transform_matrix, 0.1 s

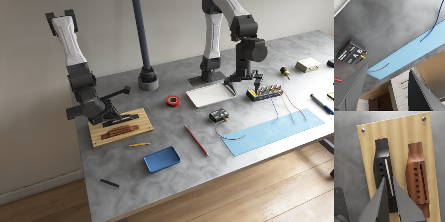R 210 -194 42, -1 33 -94, 100 4 0, 14. L 349 299 124, 38 -3 -93, 69 67 27, 75. Camera 903 -265 699, -68 27 -68, 38 93 0
right matrix: -0.037 0.999 -0.012 0.210 0.944 0.039 0.329 -0.194 0.329 0.001 -0.944 0.042; gripper: 0.014
left matrix: -0.612 0.694 0.378 0.349 0.743 0.669 -0.025 0.299 -0.271 0.265 -0.925 0.124; gripper: 0.075

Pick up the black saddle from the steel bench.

right matrix: -0.128 0.992 -0.004 0.232 0.939 0.123 0.320 -0.201 0.318 0.037 -0.947 0.063; gripper: 0.020
